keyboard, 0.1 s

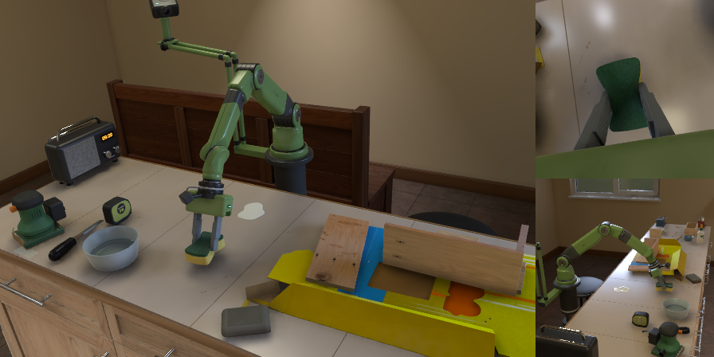R -208 692 1025, -18 90 -40, -91 0 41, 42. Camera 731, -3 45 89, 100 7 0

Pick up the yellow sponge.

> d4 r1 w12 e4 x2
